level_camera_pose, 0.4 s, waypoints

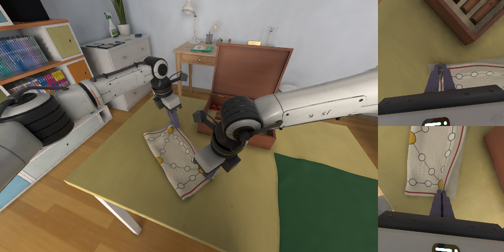R 62 412 234, -10 98 14, 81 0 58, 2. L -59 413 475, 17 98 11, 57 -1 -82, 11. Base. Head 0 42. Camera 434, 0 67 74, 100 0 0
R516603308490598514581500558002 L485603369517598511557499418011 B500500500 E500500

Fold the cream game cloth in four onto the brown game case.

R518603310490598514581500558044 L484603370517598511557499418035
